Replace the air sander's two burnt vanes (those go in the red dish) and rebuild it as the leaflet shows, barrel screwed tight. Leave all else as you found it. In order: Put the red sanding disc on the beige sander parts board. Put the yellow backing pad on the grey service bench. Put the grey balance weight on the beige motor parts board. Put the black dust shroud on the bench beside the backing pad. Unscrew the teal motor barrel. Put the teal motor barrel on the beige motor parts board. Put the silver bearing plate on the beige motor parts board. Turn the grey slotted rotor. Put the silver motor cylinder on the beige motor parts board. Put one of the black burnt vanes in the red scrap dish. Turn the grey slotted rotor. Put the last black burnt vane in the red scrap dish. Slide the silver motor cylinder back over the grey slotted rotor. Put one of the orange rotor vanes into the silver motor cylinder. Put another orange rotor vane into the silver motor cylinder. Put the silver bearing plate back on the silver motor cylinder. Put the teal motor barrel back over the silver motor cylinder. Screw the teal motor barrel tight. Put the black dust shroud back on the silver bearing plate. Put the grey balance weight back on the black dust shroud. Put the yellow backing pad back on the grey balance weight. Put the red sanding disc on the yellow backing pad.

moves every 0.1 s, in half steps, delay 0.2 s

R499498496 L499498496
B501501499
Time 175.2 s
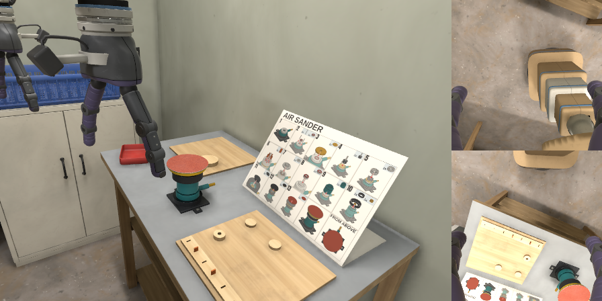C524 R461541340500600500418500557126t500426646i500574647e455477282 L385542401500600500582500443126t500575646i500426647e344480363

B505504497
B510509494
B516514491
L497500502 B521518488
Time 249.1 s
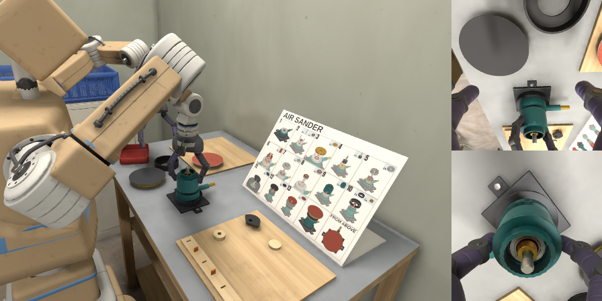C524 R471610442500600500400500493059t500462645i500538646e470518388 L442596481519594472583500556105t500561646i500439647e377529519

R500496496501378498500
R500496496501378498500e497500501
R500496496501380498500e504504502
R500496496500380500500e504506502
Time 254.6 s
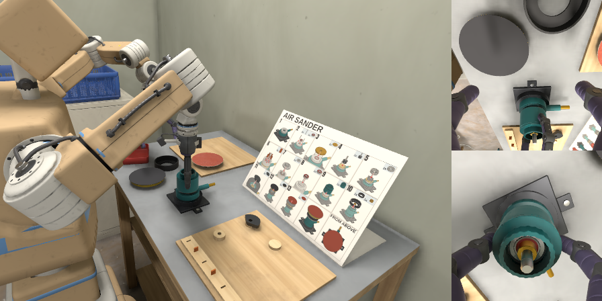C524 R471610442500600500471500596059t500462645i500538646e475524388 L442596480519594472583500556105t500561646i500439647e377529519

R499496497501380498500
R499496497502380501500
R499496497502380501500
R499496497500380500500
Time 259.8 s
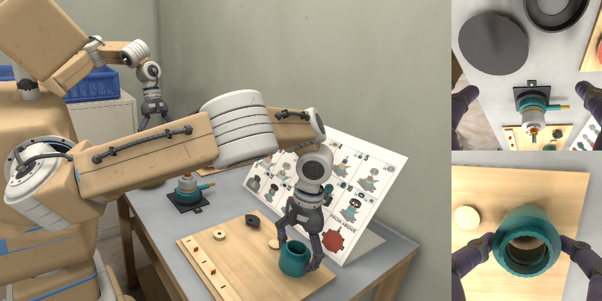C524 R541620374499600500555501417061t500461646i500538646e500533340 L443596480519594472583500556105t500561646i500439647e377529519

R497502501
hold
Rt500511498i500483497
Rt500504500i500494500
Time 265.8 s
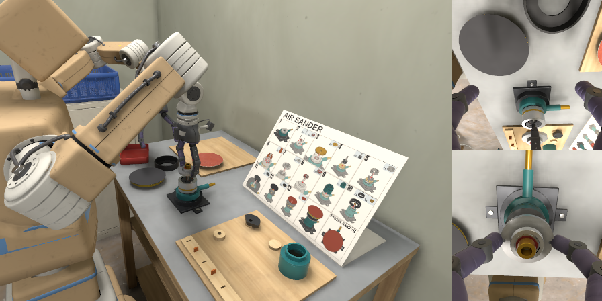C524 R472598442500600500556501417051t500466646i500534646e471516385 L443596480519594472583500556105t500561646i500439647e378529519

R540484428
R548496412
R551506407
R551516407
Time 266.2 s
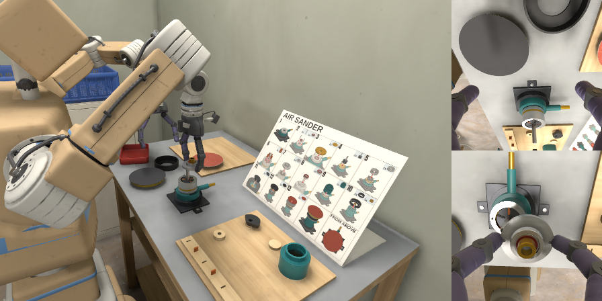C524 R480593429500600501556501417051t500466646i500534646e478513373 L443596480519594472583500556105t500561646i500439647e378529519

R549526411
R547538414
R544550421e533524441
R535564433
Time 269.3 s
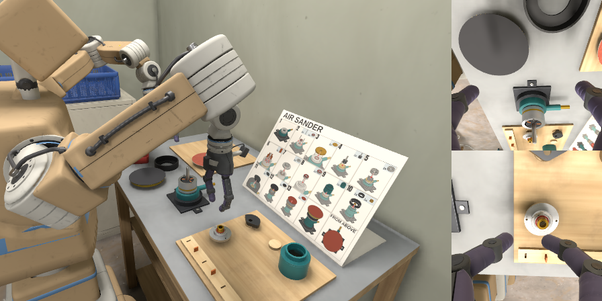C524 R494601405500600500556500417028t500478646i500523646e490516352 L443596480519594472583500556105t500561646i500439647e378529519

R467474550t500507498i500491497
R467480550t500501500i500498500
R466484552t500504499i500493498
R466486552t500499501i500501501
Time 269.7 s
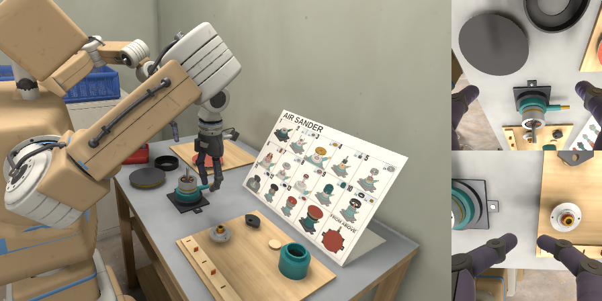C524 R487596416500600500555500417016t500483645i500516645e485513362 L443596480519594472583500556105t500561646i500439647e378529519

R468488553t500498501i500502501
R468492553i500504502
R466494552
R466496552
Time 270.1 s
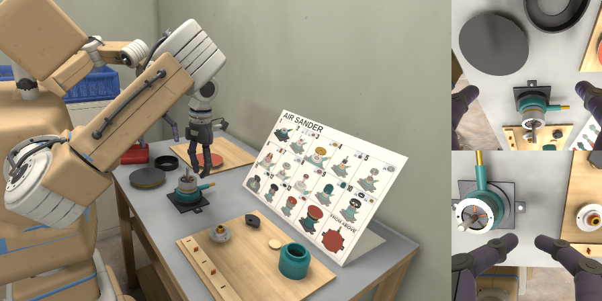C524 R480594428500600500555500417019t500481646i500518646e479513373 L443596480519594472583500556105t500561646i500439647e378529519

R466500552
R470506548
R479514532
R489522517
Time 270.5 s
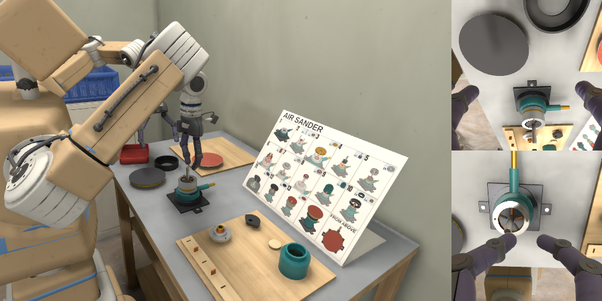C524 R472595441500600500556500417021t500481646i500519647e471515384 L443596480519594472583500556105t500561646i500439647e378529519

R495524504
R496524498
R497514496
hold
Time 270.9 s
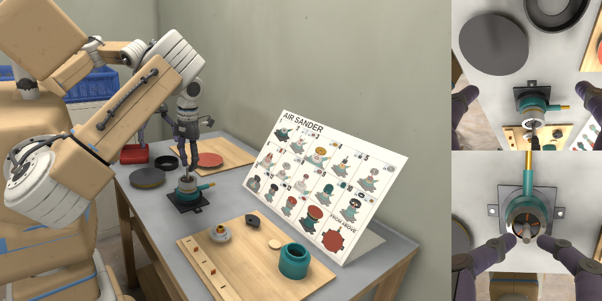C524 R471600442500600500556500417021t500481646i500519647e472518387 L443596480519594472583500556105t500561646i500439647e378529519

hold
R499498497500546500500
R501498498500592500500e500506504
R502498496500610500500e496500503
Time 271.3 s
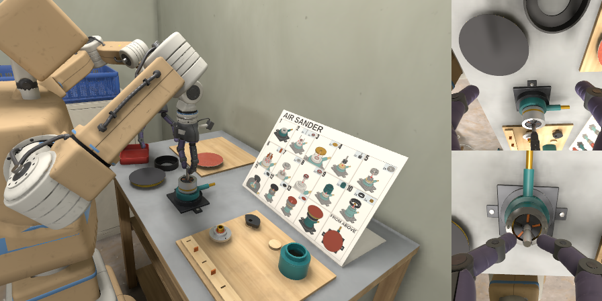C524 R471601442500600500544500410021t500481646i500519647e473519387 L443596480519594472583500556105t500561646i500439647e378529519

R498496495500612500500
R498496495500612500500e502506505
R499498497500610500500e495500504
R499498497500610500500e495500504
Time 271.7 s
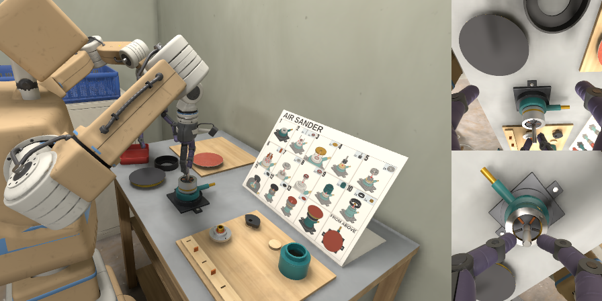C524 R472600442500600500454500411021t500481646i500519647e473520387 L443596480519594472583500556105t500561646i500439647e378529519

R499498497500610500500e498502504
R499498497500612500500e498502504
R497498496499610502500e500504504
R497498496499610502500e500504504
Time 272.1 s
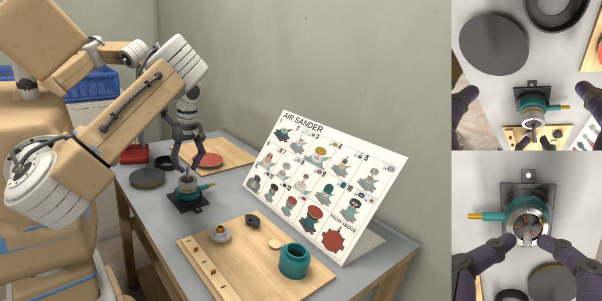C524 R472601442500600500407500464021t500481646i500519647e472519387 L443596480519594472583500556105t500561646i500439647e378529519

R499498497500612500500e499502502
R500498496500612500500e497500501
R500498496500610500500e499502502
R500498496500612500500e500504504
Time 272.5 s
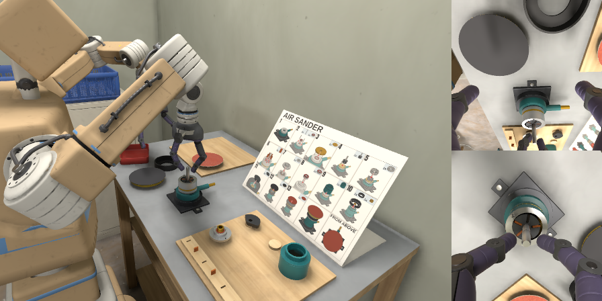C524 R471601442500600500410500544021t500481646i500519647e472519387 L443597480519594472583500556105t500561646i500439647e378529519

R499498497500612500500e500504504
R499498497500612500500e500504504
R499498497500610500500e500504504
R499498497500610500500e499502502
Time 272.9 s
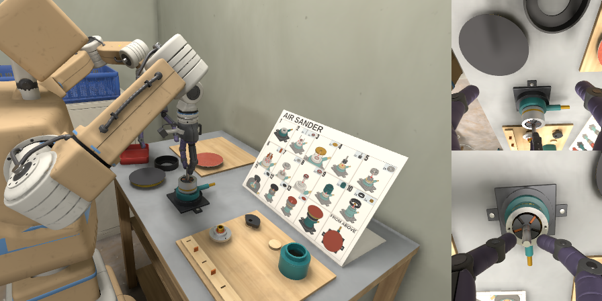C524 R472601442500600500473500596021t500481646i500519647e472519387 L443596480519594472583500556105t500561646i500439647e378529519

R497496496500602500500
R497496496500566500500
R500498496500524500500
hold
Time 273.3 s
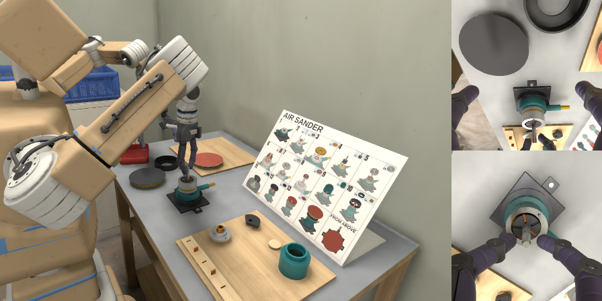C524 R471600442500600500539500592021t500481646i500519647e473520388 L443596480519594472583500556105t500561646i500439647e378529519

Rt500505500i500495500
hold
Rt500505500i500495500
Rt500505500i500495500
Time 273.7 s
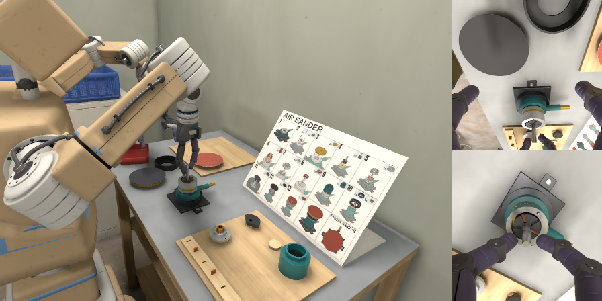C524 R472601442500600500541500591013t500485646i500515647e473521388 L443596480519594472583500556105t500561646i500439647e378529519

Rt500505500i500495500
Rt500505500i500495500
Rt500501499i500498499
Rt500505498i500493497
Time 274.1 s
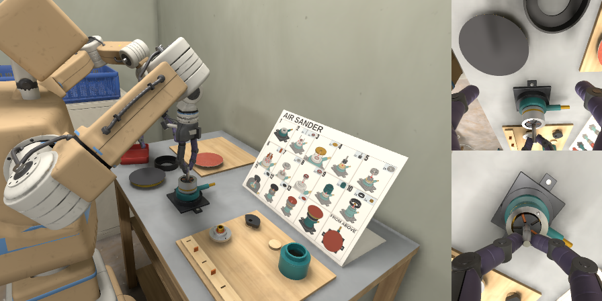C524 R472600442500600500541500591007t500488647i500512647e473521388 L443596480519594472583500556105t500561646i500439647e378529519

Rt500509496i500487494
Rt500512495i500484493
Rt500511495i500484493
Ri500484493
hold
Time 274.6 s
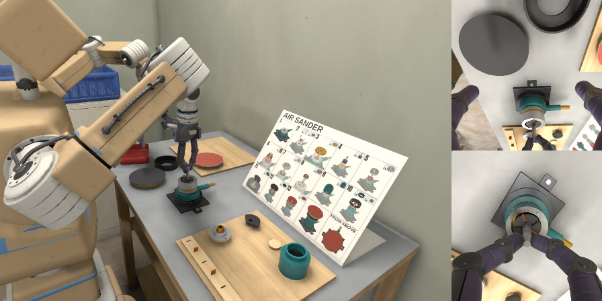C524 R472601442500600500541500591005t500489646i500511646e473521388 L443596480519594472583500556105t500561646i500439647e378529519

hold
R499496497502492501500
R499494497502482501500
R499496497500470500500e490492502
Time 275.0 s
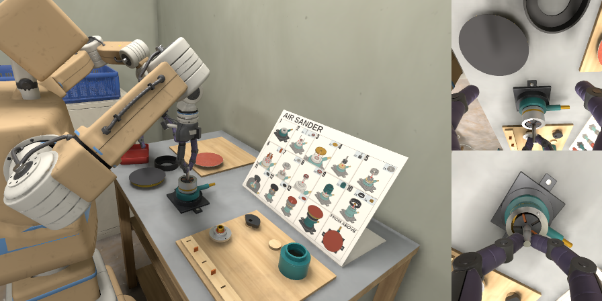C524 R472601442500600500539500592005t500490646i500511646e473521387 L443596480519594472583500556105t500561646i500439647e378529519

R497496496500454500500
R497496496500430500500
R500496496500406500500
R500498496500394500500
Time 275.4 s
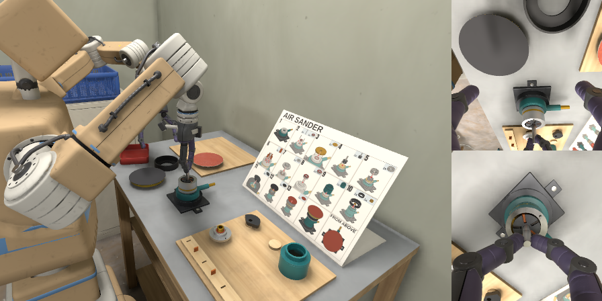C524 R471600442500600500505500600005t500490646i500511646e472518387 L443596480519594472583500556105t500561646i500439647e378529519

R499498497503394499500e481480497
R497496496502394501500
R497496496500390500500
R499496497500392500500
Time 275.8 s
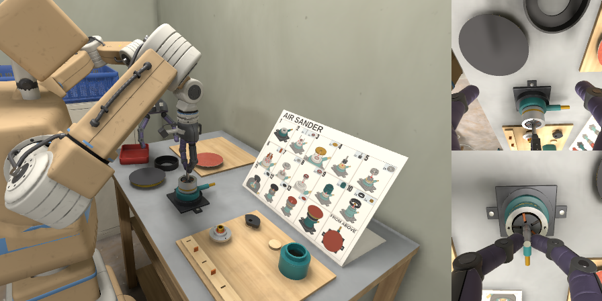C524 R471600442500600500433500574004t500490646i500511646e468514386 L443596480519594472583500556105t500561646i500439647e378529519

R501496498502394501500
R500496496502392501500
R500496496501392498500e493496501
R499496497501394498500
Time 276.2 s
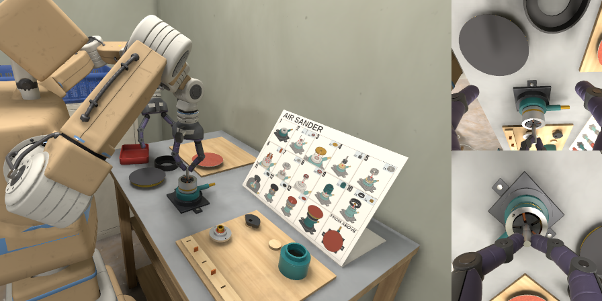C524 R472600442499600500400499503004t500490646i500511646e465511385 L443596480519594472583500556105t500561646i500439647e378529519

R499498497502394501500e501502503
R499498497500394500500e505506503
R499496497500394500500e504508505
R499496497500392500500e501504503
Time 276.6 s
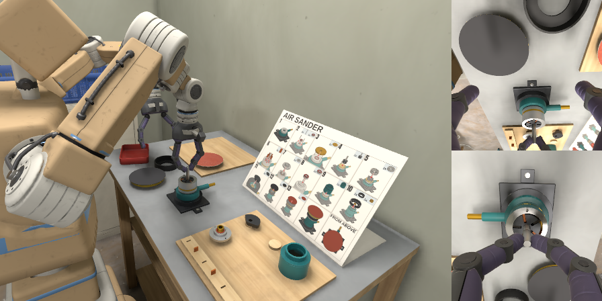C524 R472600442500600500436500423004t500490646i500511646e464511385 L443596480519594472583500556105t500561646i500439647e378529519

R499496497502394501500e499502502
R499496497503394499500e499500502
R500496496501394498500e501502503
R500496496500394500500e501504503
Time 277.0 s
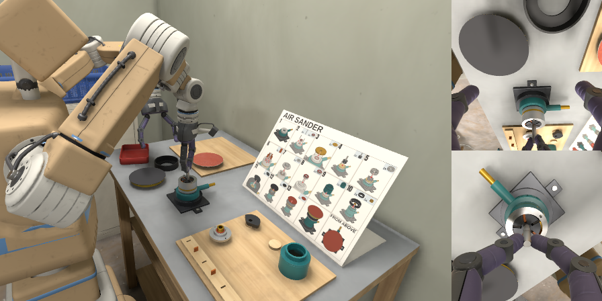C524 R471600442499600500500500400004t500490646i500511646e464511385 L443596480519594472583500556105t500561646i500439647e378529519

R497498496500394500500e498502504
R499498497500392500500e498502504
R499496497502390501500e501502503
R499496497502394501500e504504502
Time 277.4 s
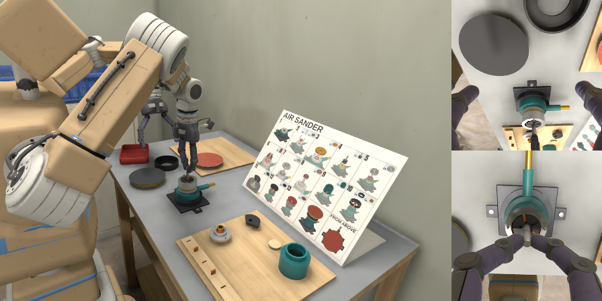C524 R471600442500600500572500430004t500490646i500511646e464511385 L443596480519594472583500556105t500561646i500439647e378529519

R499496497501398498500e503504504
R499498497500418500500
R499498497500438500500
R499496497500462500500
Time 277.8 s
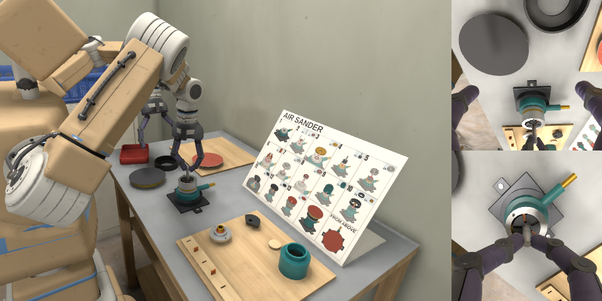C524 R471600442500600500600500496004t500490646i500511646e464511385 L443596480519594472583500556105t500561646i500439647e378529519

R497496496500480500500
R499496497502492501500
hold
R500498496500500500500
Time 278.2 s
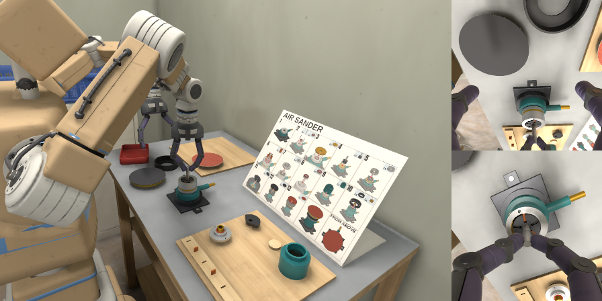C524 R471600442500600500599500515004t500490646i500511646e463510385 L443596480519594472583500556105t500561646i500439647e378529519

hold
hold
hold
R499498497t500508497i500487495
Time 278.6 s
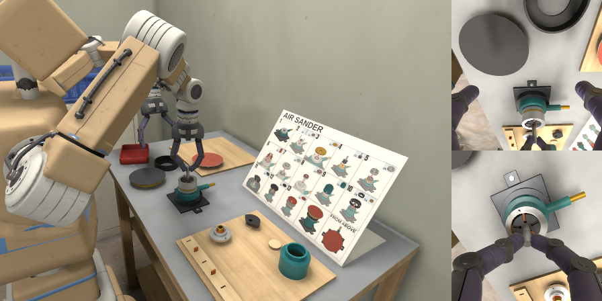C524 R472600442500600500599500515004t500490646i500511646e463510385 L443596480519594472583500556105t500561646i500439647e378529519

Rt500503499i500496498
Rt500499500i500501500
Rt500497500i500503500
Rt500496500i500504500
R499498497
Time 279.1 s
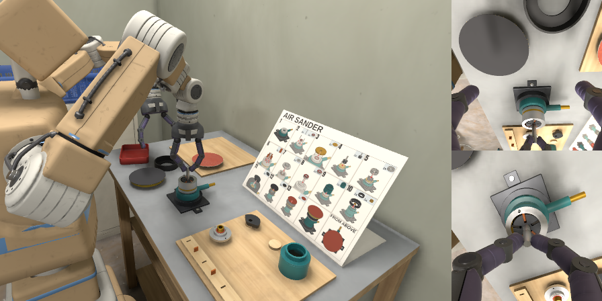C524 R471600442500600500599500515008t500488646i500513647e463510385 L443596480519594472583500556105t500561646i500439647e378529519

hold
Rt500499500
R499498497500502500500t500494500i500505500
R499500497500514500500t500483500i500517500
R499502497500526500500t500477500i500523500
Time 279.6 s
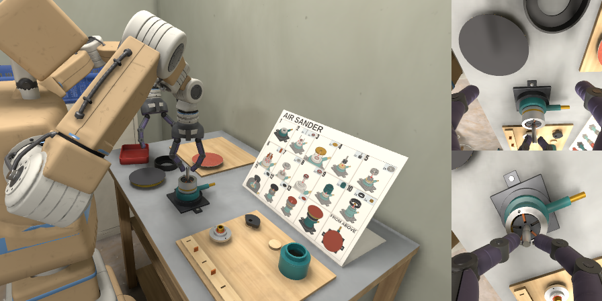C524 R471601442500600500599500515015t500484646i500516647e463510385 L443596480519594472583500556105t500561646i500439647e378529519

R499502497500532500500
R499502497500534500500
R497502496500534500500
R498502495500534500500
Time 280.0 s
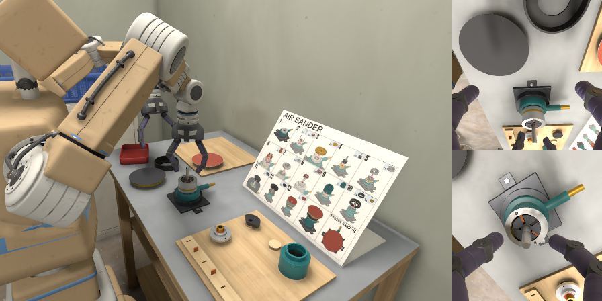C524 R471601442499600500600501496057t500462646i500536647e465511386 L443596480519594472583500556105t500561646i500439647e378529519

R500502496501534498500
R499502497501534498500
R499502497500532500500
R499502497500532500500
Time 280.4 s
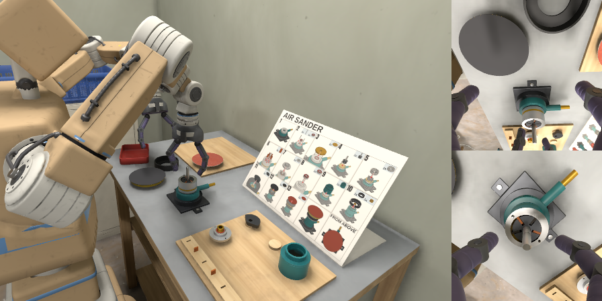C524 R472602442500600500595500470061t500461646i500539647e466513386 L443596480519594472583500556105t500561646i500439647e378529519

R499502497500534500500
R499502497500534500500
R499502497500534500500
R499504497500534500500
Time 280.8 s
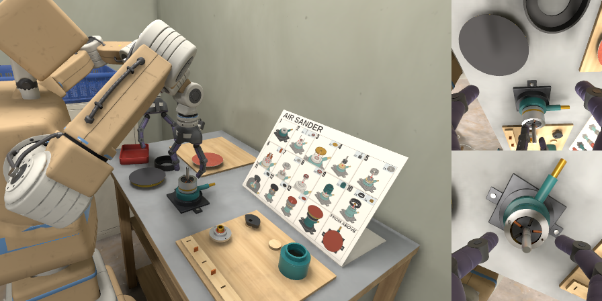C524 R472603442500600500585500448061t500461646i500539647e468514386 L443596480519594472583500556105t500561646i500439647e378529519

R499502497500532500500
R499502497500532500500
R499502497500532500500
R500504496500532500500t500497500i500503500
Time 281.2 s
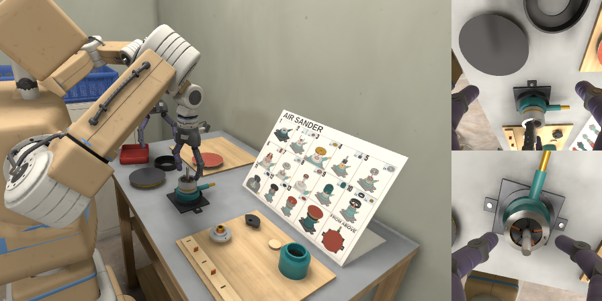C524 R472604442500600500570500428061t500461646i500539647e469516387 L443596480519594472583500556105t500561646i500439647e378529519

R497516496501520498500
R497528496
R499528497
R499522497
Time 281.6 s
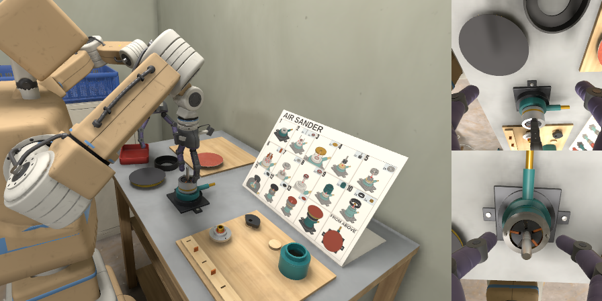C524 R471607442500600500555500417066t500458646i500541647e471519388 L443596480519594472583500556105t500561646i500439647e378529519

R497512496502500501500
hold
hold
hold
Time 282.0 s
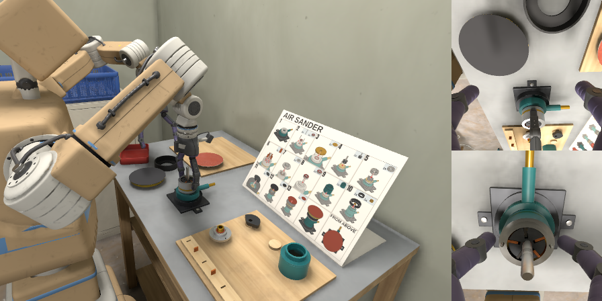C524 R471612442500600500555500417067t500458646i500541647e473521388 L443596480519594472583500556105t500561646i500439647e378529519

hold
Lt500502500i500498500
Lt500506500i500494500
Lt500510500i500490500
Lt500511500i500489500
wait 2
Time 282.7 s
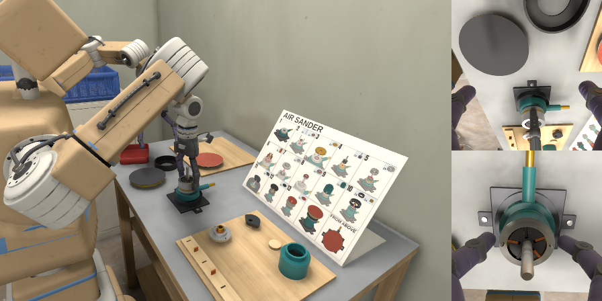C524 R471612442500600500555500417067t500458646i500541647e473521388 L443596480519594472583500556121t500569646i500431647e378529519

hold
hold
Rt500505500i500495500 Lt500494500i500506500
Lt500488500i500512500
Rt500505500i500495500 Lt500489500
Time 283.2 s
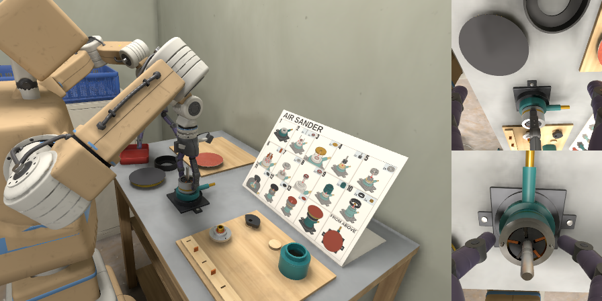C524 R471612442500600500555500417066t500459646i500541647e473521388 L443596480519594472583500556126t500573646i500427647e378529519

Rt500505500i500495500 Lt500490499i500510499
Rt500505500i500495500 Lt500493499i500510499
Rt500505500i500495500 Lt500494500i500511500
Rt500503499i500496499 Lt500495500i500512500
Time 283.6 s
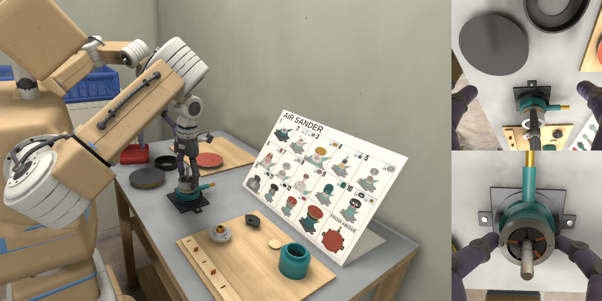C524 R471612442500600500555500417055t500464646i500536647e473521388 L443596480519594472583500556104t500561646i500440647e378529519

Rt500508498i500488498 Lt500494500i500512498
Rt500513497i500481496 Lt500493500i500512494
Rt500514497i500479495 Lt500492500i500512488
Rt500515497i500479495 Lt500492499i500513486
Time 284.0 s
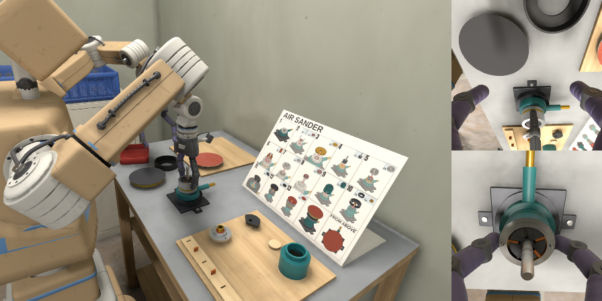C524 R471612442500600500555500417052t500466646i500535647e473521388 L443596480519594472583500556082t500553646i500455646e378529519

Ri500479495 Lt500492496i500511489
Lt500492493i500511495
Lt500491490i500510498
Lt500488488i500512500
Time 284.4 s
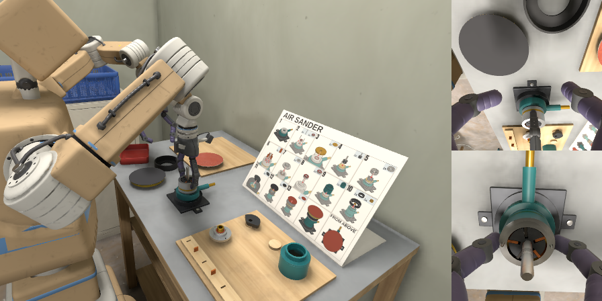C524 R471612442500600500555500417051t500466646i500534647e473521388 L443596480519594472583500556056t500543644i500470631e378529519

Lt500490491i500512500
Lt500492495i500505500
Lt500495498i500505500
Lt500495500i500503500
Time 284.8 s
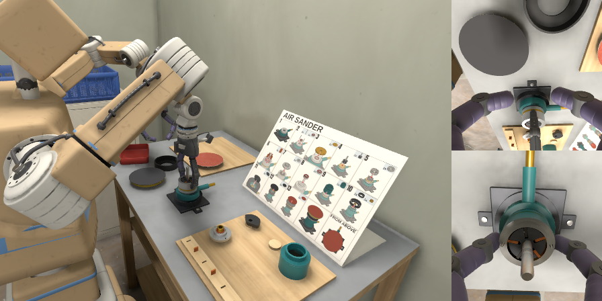C524 R471612442500600500555500417051t500466646i500534647e473521388 L443596480519594472583500556028t500529631i500484631e378529519

Lt500495500
Lt500488500
Lt500497499i500503499
Lt500496498i500507497
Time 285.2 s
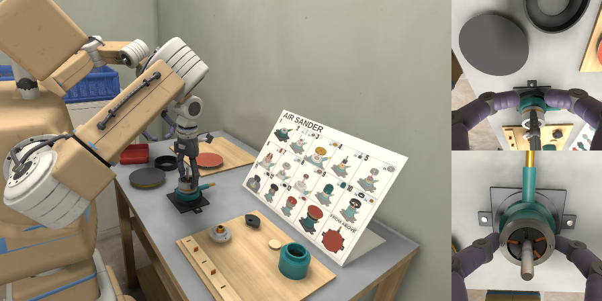C524 R471612442500600500555500417051t500466646i500534647e473521388 L443596480519594472583500556021t500524630i500486631e378529519

Lt500497500i500500499
Li500498501
Lt500496501
Lt500499499i500502499
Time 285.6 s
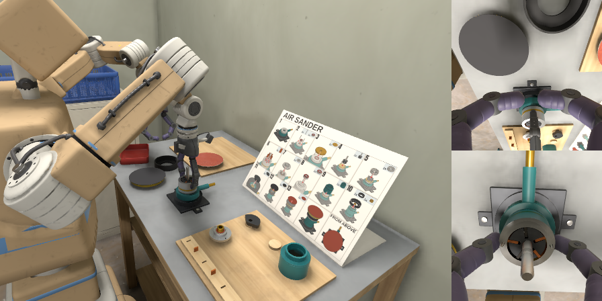C524 R471612442500600500555500417051t500466646i500534647e473521388 L443596480519594472583500556010t500517630i500490629e378529519

Lt500498500i500499500
Lt500499500
hold
hold
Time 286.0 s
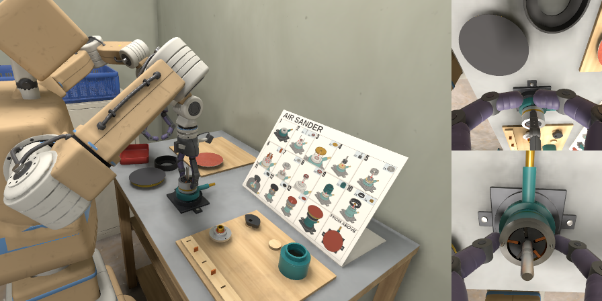C524 R471612442500600500555500417051t500466646i500534647e473521388 L443596480519594472583500556010t500514630i500487630e378529519

hold
R499494497
R499484497
R499474497
R500466496
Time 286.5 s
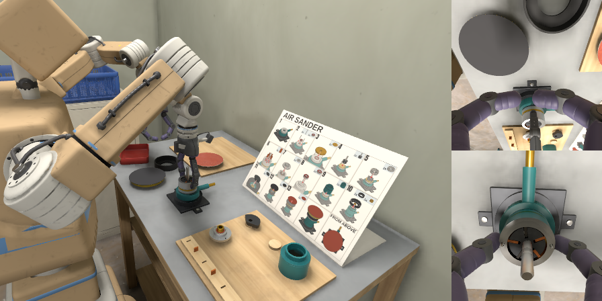C524 R471611442500600500555500417051t500466646i500534647e472520388 L443596480519594472583500556010t500514630i500487630e378529519

R500462496
R499452497
R501442498
R501446494
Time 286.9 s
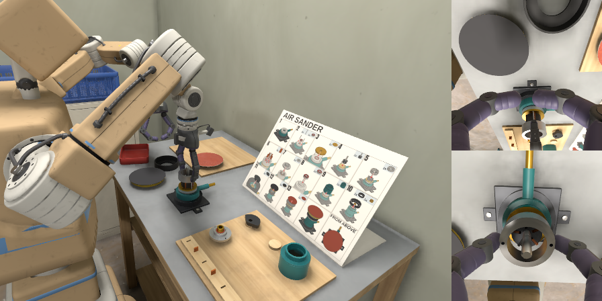C524 R471603442500600500555501417051t500466646i500534647e470516386 L443596480519594472583500556010t500514630i500487630e378529519

R506458485
R521470464
R537478438 L501498494501504498500
R547488419 L507496479508518489500
